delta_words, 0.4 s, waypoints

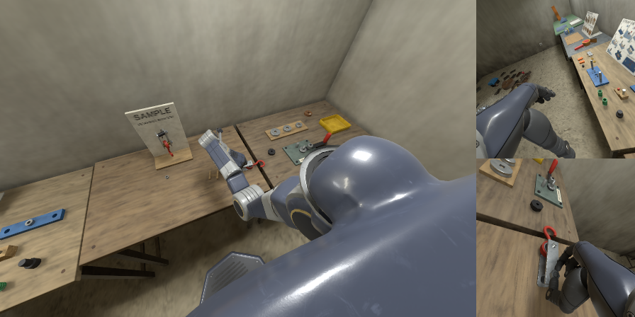R -4 681 466, 0 100 1, 100 0 -6, 6, tips 18 32 106, 18 60 108, 7 45 64, -10 42 57, -21 41 52. L -568 293 -109, -21 97 15, 82 9 57, 96, tips 15 12 123, 21 -106 124, 4 -106 125, -13 -107 122, -28 -104 102. Base. Head -36 53. Camera 1544, 0 80 61, 100 0 0

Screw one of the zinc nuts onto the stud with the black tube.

R left 2 down 1 near 1 tipnear 1 cw 30 close 4t500501499i501495498m500500500r500500500l500500500 L right 1 away 1 tipaway 0 B500500500
